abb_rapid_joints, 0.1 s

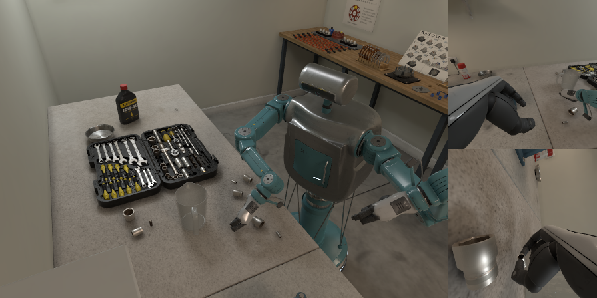R joints 96 -4 -90 69 30 -85 43, 654 18 872, 27 -51 -82, 92 38 7, 3, tips 18 33 106, 19 58 108, 6 44 67. L joints 86 62 -16 81 97 -101 27, 519 394 1143, -6 -61 -79, -100 9 0, 17, tips 15 -24 124, 15 -70 126, 7 -43 74. Torso joints 193. Base. Camera 1230 618 1807, -54 -62 -57, -76 65 1
T_ROB_R: MoveAbsJ [95.8,-3.9,-90.0,68.7,30.4,-85.3,43.1], vmax, fine, tool0;
T_ROB_R: g_MoveTo 3.0;
T_ROB_R: Set_thumb [17.8,33.0,106.2];
T_ROB_R: Set_index [18.6,58.5,108.4];
T_ROB_R: Set_middle [6.2,43.6,67.3];
T_ROB_L: MoveAbsJ [85.9,62.2,-16.0,80.7,96.6,-101.1,26.8], vmax, fine, tool0;
T_ROB_L: g_MoveTo 16.9;
T_ROB_L: Set_thumb [14.9,-24.4,124.4];
T_ROB_L: Set_index [15.0,-69.6,125.6];
T_ROB_L: Set_middle [6.6,-43.0,73.8];
Set_torso [192.7];
Set_base [0.0,0.0,0.0];

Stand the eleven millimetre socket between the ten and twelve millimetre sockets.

T_ROB_R: MoveAbsJ [97.7,0.1,-87.0,75.2,32.4,-89.5,43.7], vmax, fine, tool0;
T_ROB_R: g_MoveTo 0.6;
T_ROB_R: Set_thumb [17.9,34.8,105.4];
T_ROB_R: Set_index [19.2,54.3,106.4];
T_ROB_R: Set_middle [6.1,43.6,67.2];
T_ROB_L: MoveAbsJ [85.9,62.2,-16.1,80.7,96.6,-101.1,26.9], vmax, fine, tool0;
T_ROB_L: g_MoveTo 16.2;
T_ROB_L: Set_thumb [15.0,-24.9,124.4];
T_ROB_L: Set_index [15.0,-68.9,125.5];
T_ROB_L: Set_middle [6.6,-43.1,74.0];
